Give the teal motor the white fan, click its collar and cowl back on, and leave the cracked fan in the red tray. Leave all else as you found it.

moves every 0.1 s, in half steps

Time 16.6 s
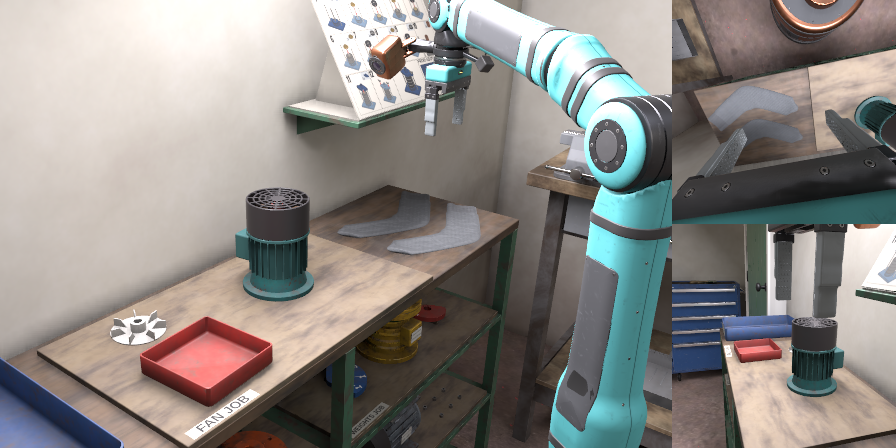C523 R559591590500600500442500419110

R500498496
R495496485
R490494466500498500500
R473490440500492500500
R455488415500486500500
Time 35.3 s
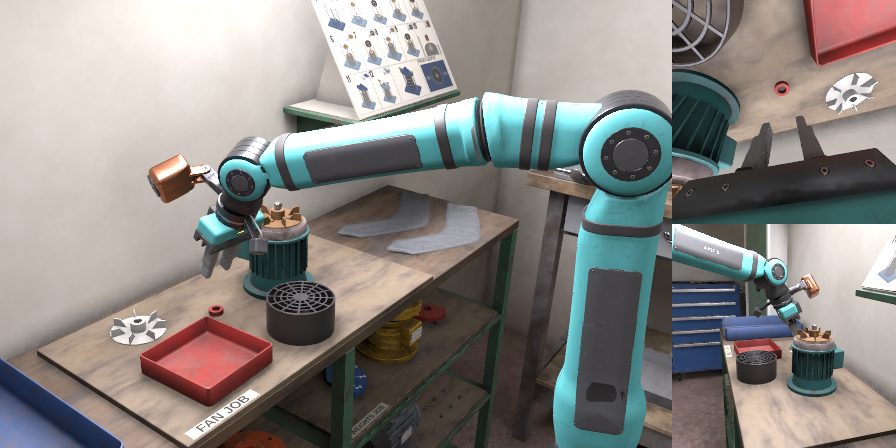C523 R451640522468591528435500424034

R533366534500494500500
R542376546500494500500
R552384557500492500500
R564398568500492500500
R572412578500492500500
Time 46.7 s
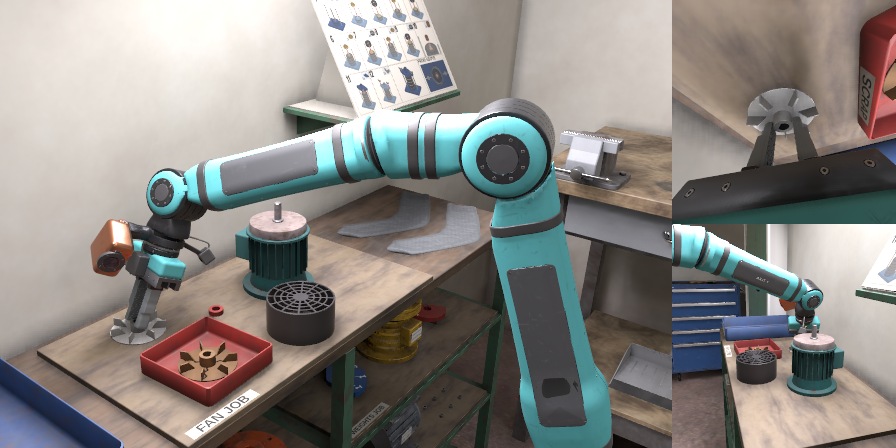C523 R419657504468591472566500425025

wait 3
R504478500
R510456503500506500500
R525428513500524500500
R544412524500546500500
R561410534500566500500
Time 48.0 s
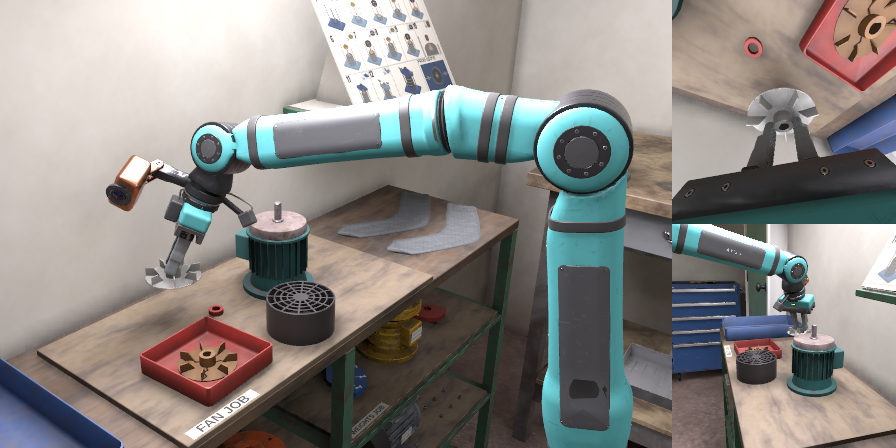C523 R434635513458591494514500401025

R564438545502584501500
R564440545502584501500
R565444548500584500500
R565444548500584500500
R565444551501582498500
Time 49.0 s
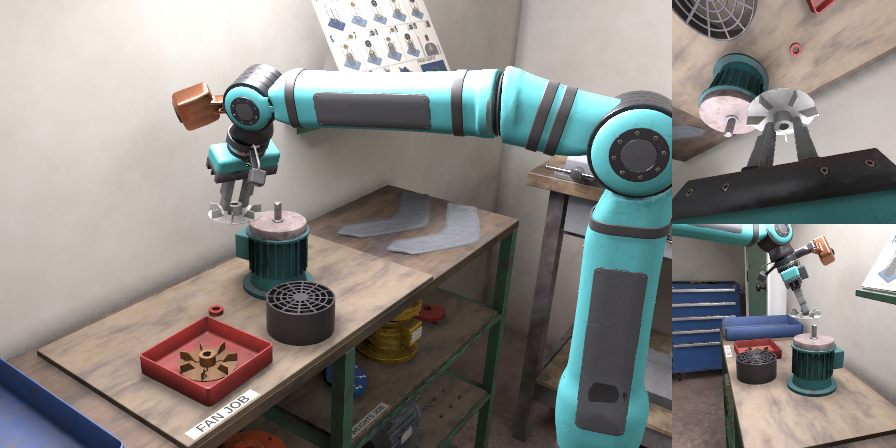C523 R460612534479591537412499452025

R583446572501582498500
R586454579501576498500
R574480575501556498500
R558506563501534498500
R536534540
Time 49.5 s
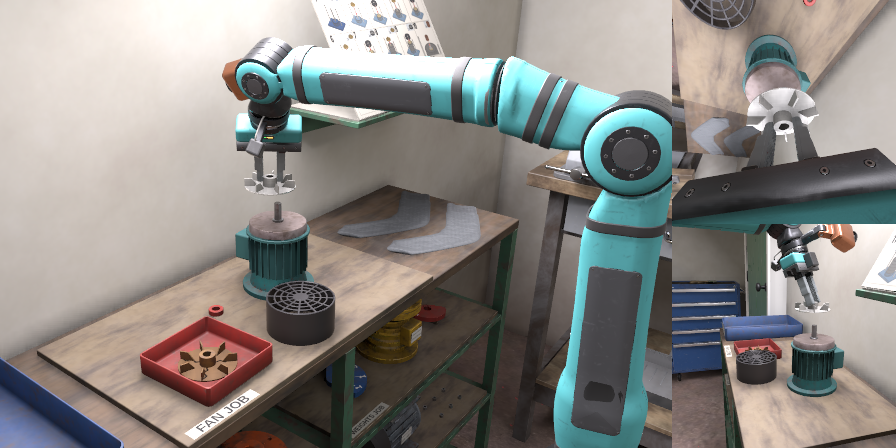C523 R475605548498591542400499496025

R520546521
R508536507
R503520502
hold
hold
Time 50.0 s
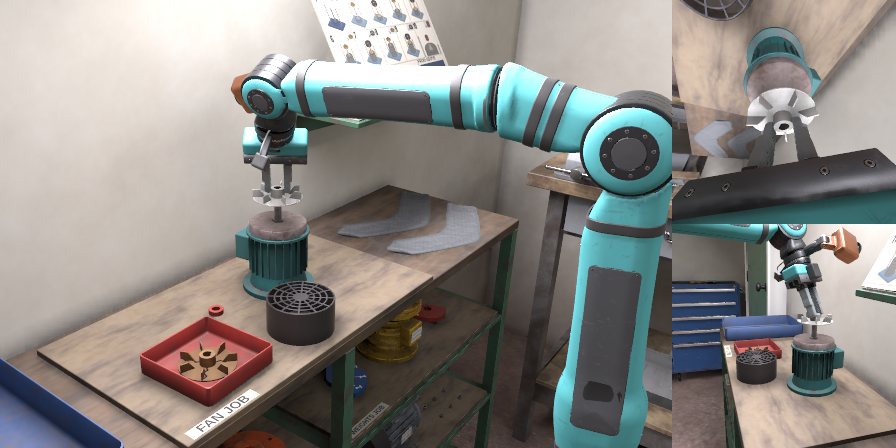C523 R477612551499590543400500498025

hold
R501506498
R501514498500502500500
R501520498
R501524498
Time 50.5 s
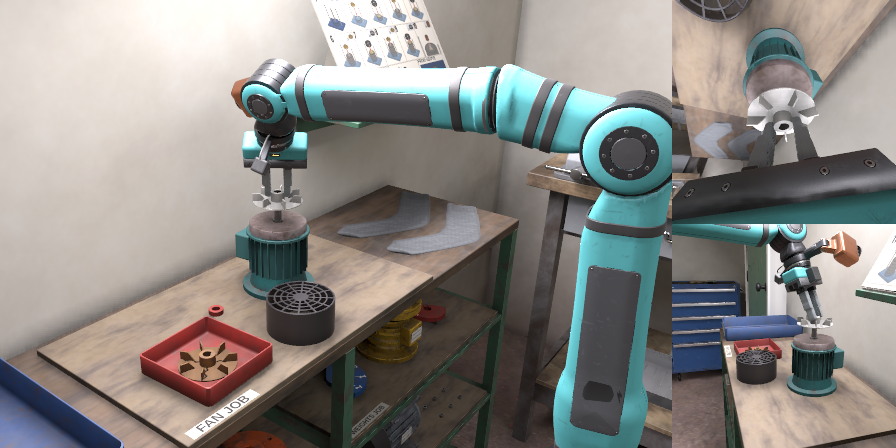C523 R477614551500590543400500499025

R501534498
R501542498
R500544500
R500536500
R500522500
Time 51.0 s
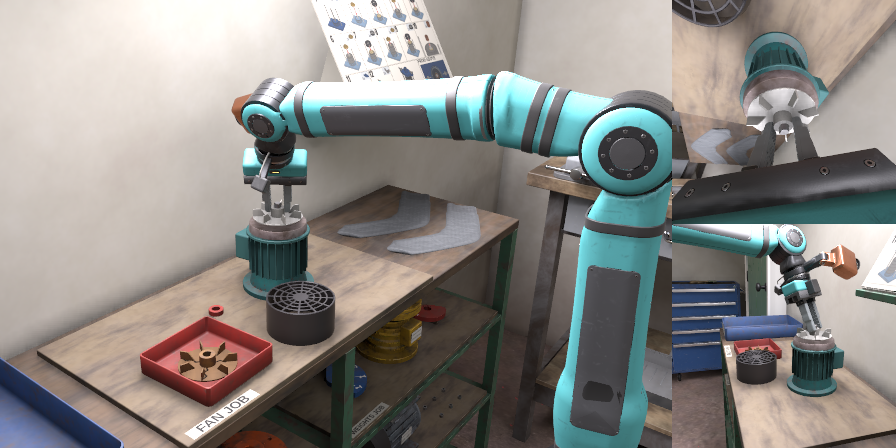C523 R477622551500591542400500499025

hold
hold
hold
R502500501500500500510
hold
R503500499
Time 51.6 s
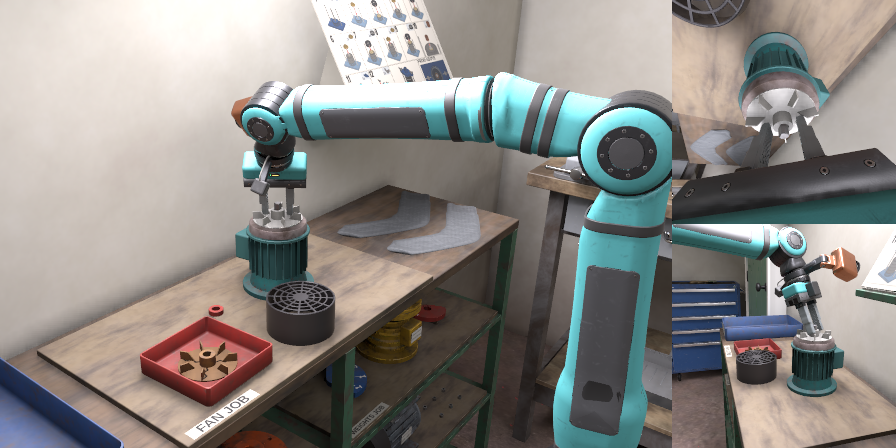C523 R477623551500590543400500499035

hold
hold
R501498498
hold
hold
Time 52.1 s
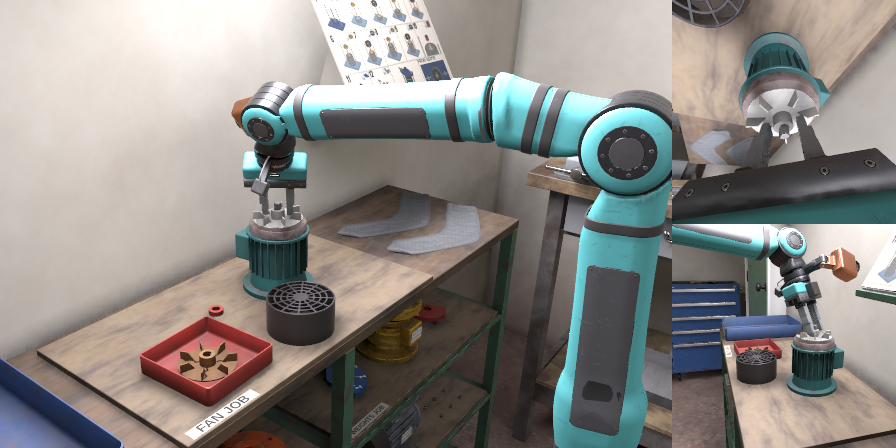C523 R477623551500590543400500499035

hold
hold
R501498498
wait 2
R501478498
R499456497
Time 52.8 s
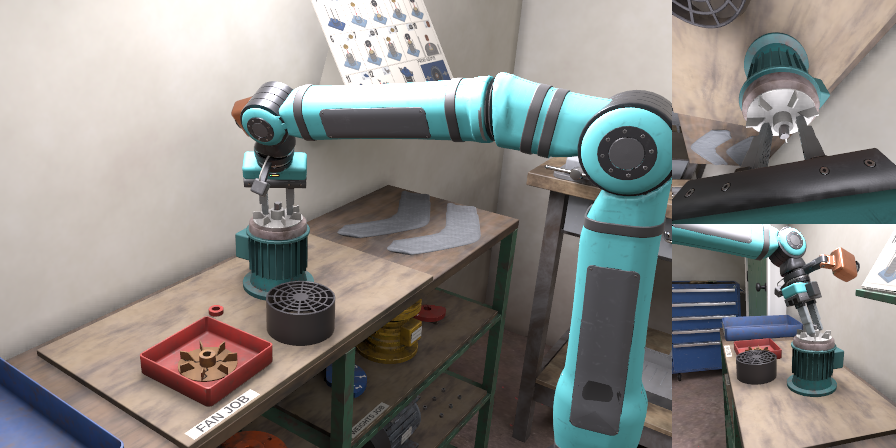C523 R477622551500590543400500499035

R493440491499498502500
R485438482499494502500
R465452458500484500500
R441468435500472500505
R425492416500462500500
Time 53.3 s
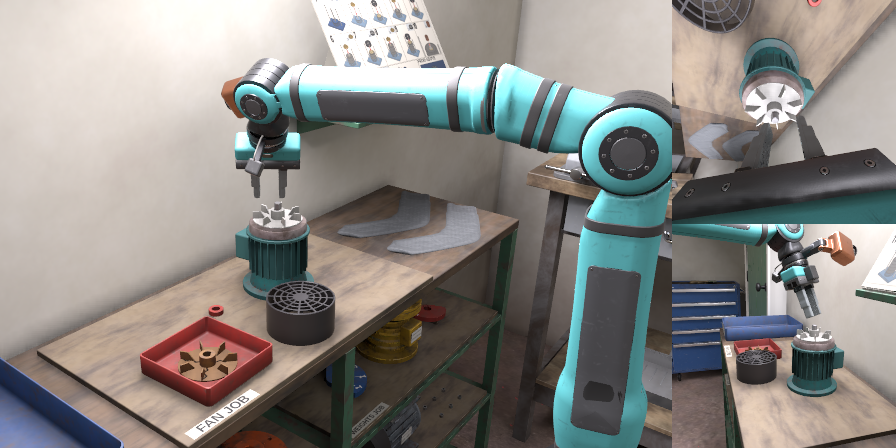C523 R474613547498591542400500495035

R419512410500454500500
R423532414500452500500
R429550420500450500500
R439570431499450502500
R447588440499448502500
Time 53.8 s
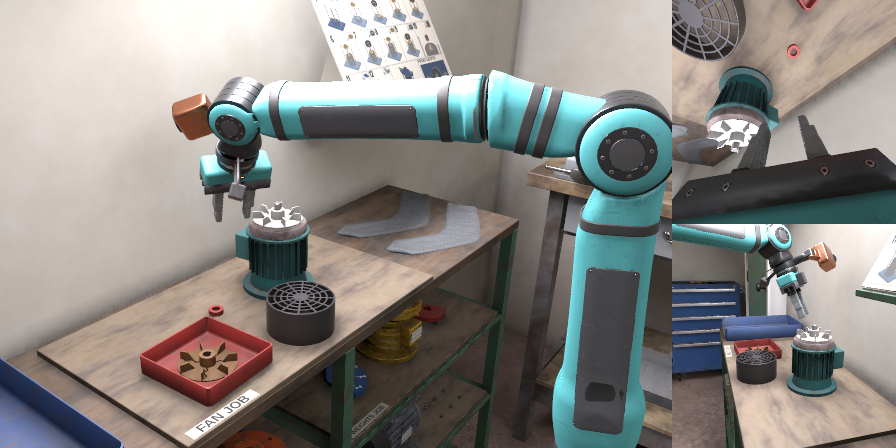C523 R458617531486590540407501464040

R460604453499448502500
R469618463499450502500
R480626474499458502500
R487626483499468502500
R494608490499480502500
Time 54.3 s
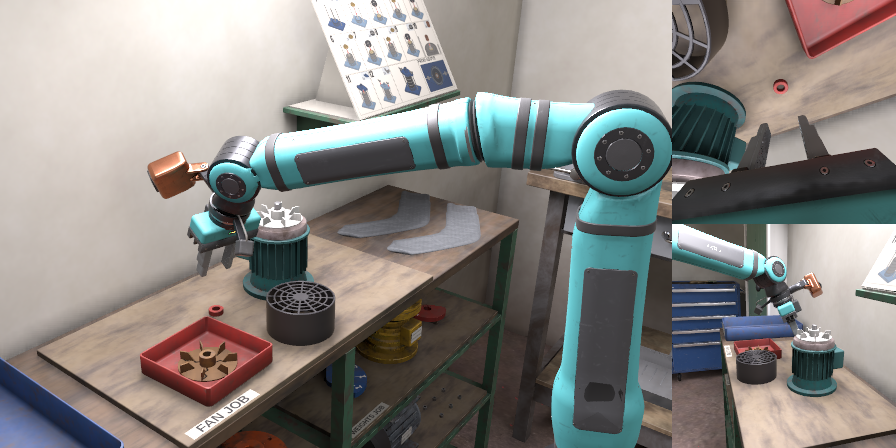C523 R450642522473590533425501434040

R499582495
R501548498
R503524499
hold
hold
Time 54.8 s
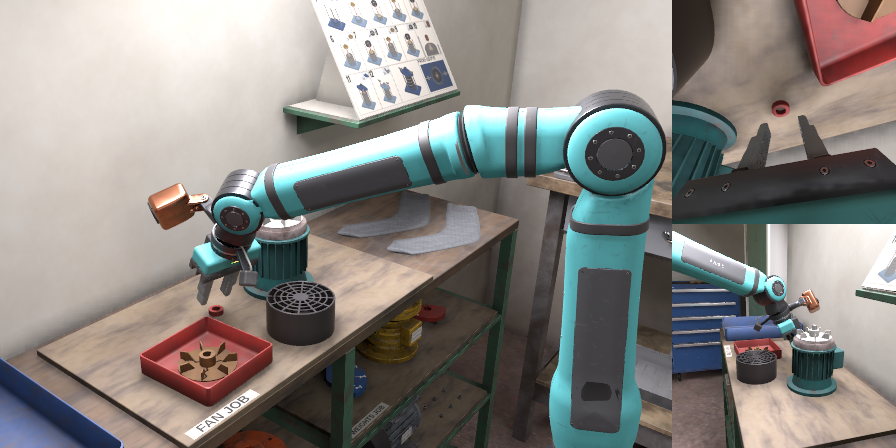C523 R450653521471590531428500431040

hold
R504512500
R504526500
R504536500
R503534499
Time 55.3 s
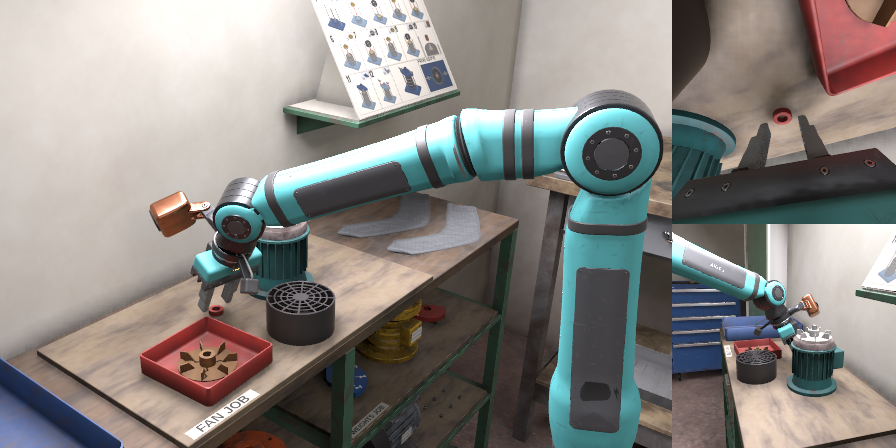C523 R450657521471591531428500431040

R503522499
hold
hold
hold
R502498501
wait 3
R502498501
hold
hold
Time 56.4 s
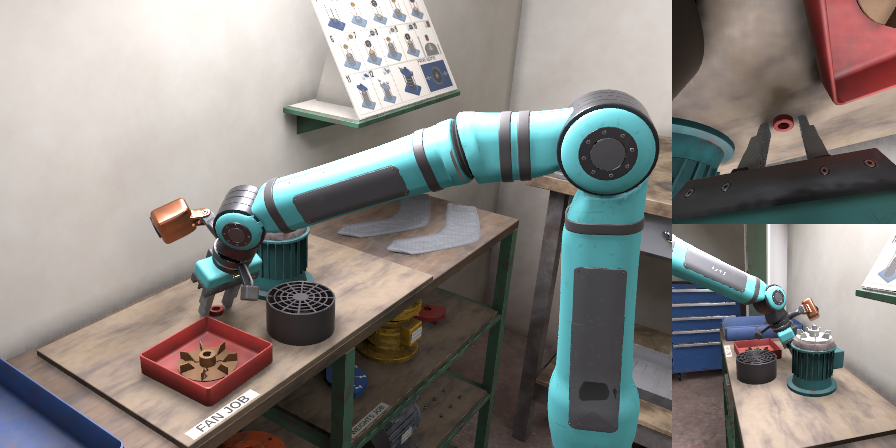C523 R450660522471590531427500431040

R502498501500500500460
hold
hold
hold
R503496499
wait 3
R502478501
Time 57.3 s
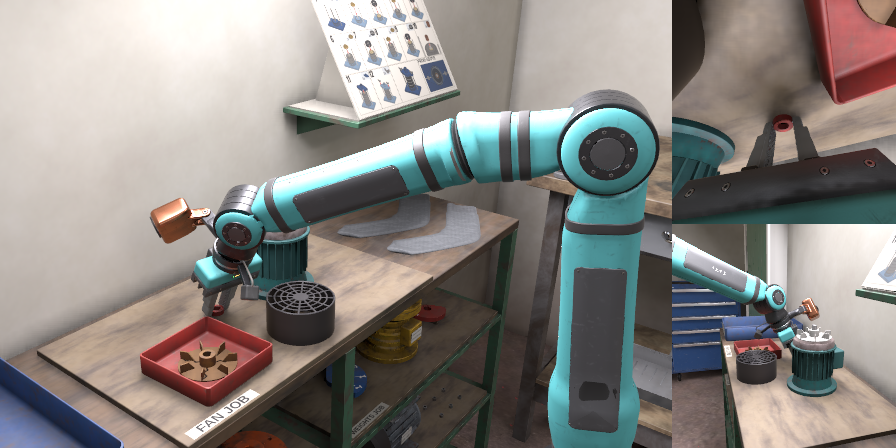C523 R450660522471591531427500431025

R502456501
R504422505
R506396506
R512376512
R519368516500498500500
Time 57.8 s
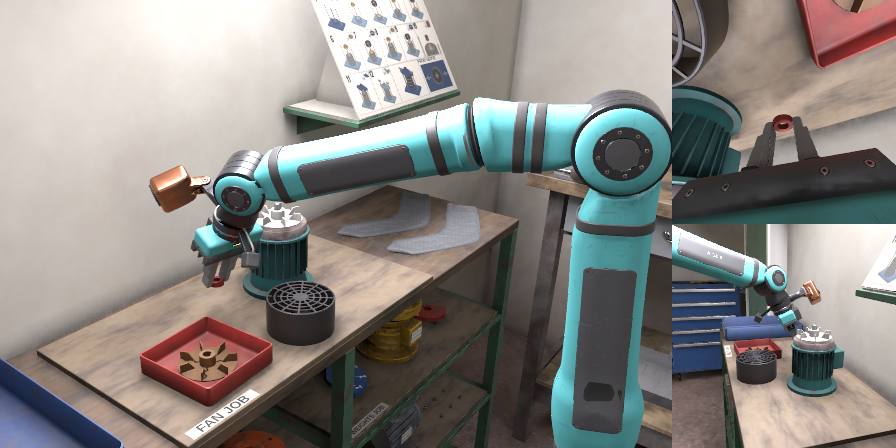C523 R451643523471591531427500431025

R527368525
R535370535
R544378547
R554386558
R565398567
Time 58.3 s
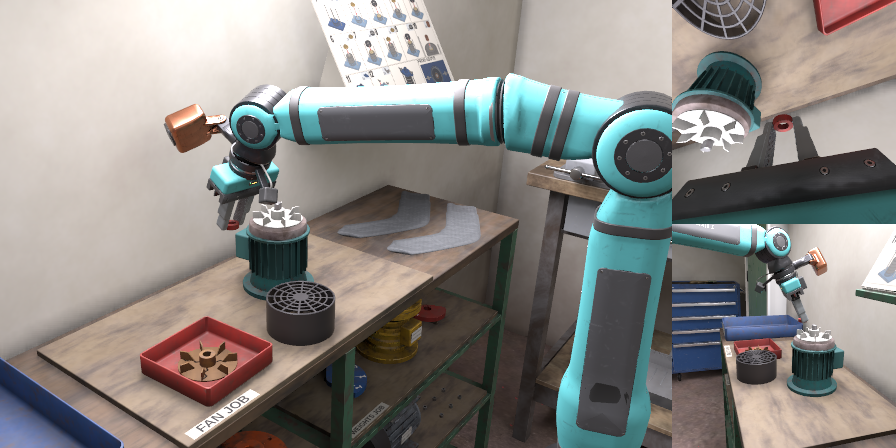C523 R458619531471591530428500430025

R573412576500498500500
R581432583
R582450586
R573480576
R559506561
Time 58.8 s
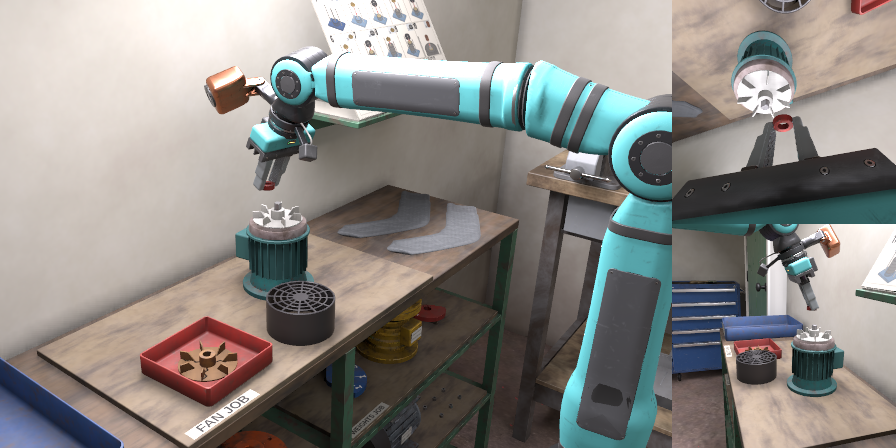C523 R473608547470591530429499430025

R538530539
R521540519
R509532505
hold
R501506498
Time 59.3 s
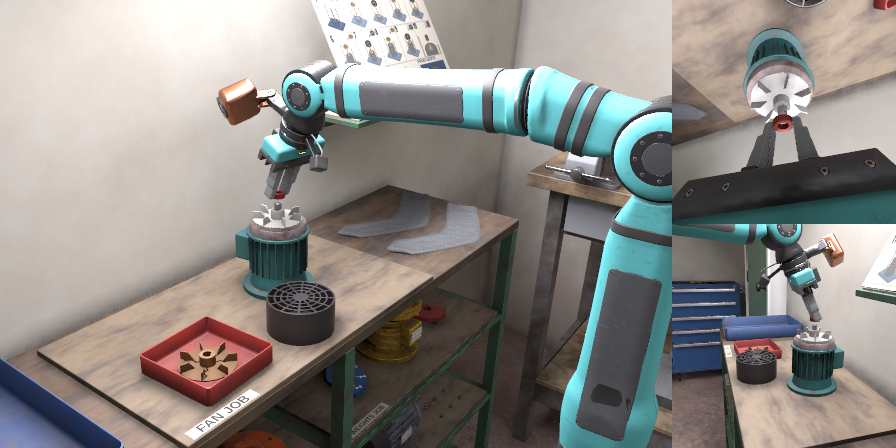C523 R476614551470591530429500430025

hold
hold
R503498499
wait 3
R502498497
hold
hold
R503504499
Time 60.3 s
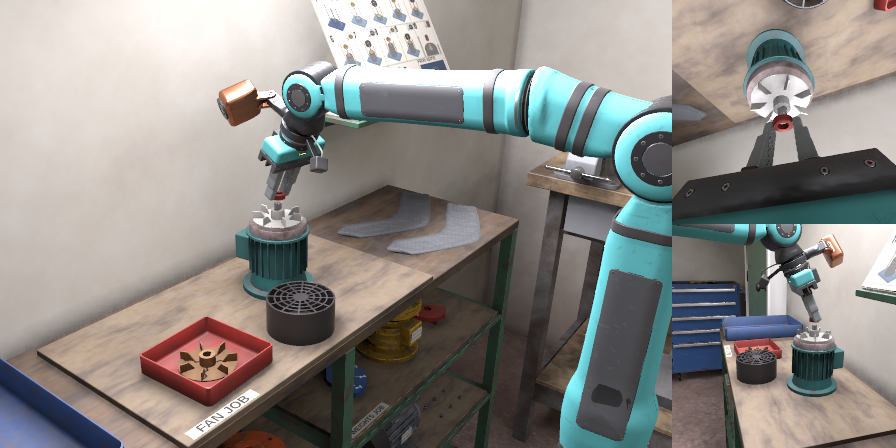C523 R477614551470591530429500430025

R503510499
R501516498
R501518498
R501524498
R503528499
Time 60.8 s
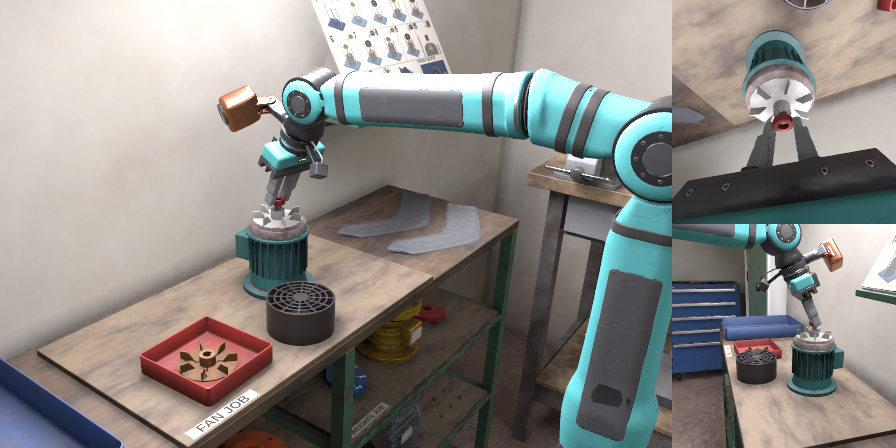C523 R476617551470590530429500430025

R504534498
R504536498
R504526498
hold
hold
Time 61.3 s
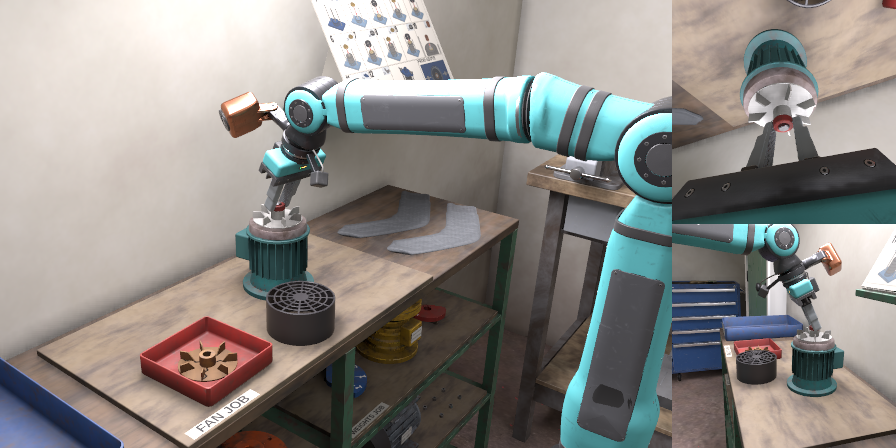C523 R476620551469590531429500430025

hold
R504508498
R504496498
R504492498
hold
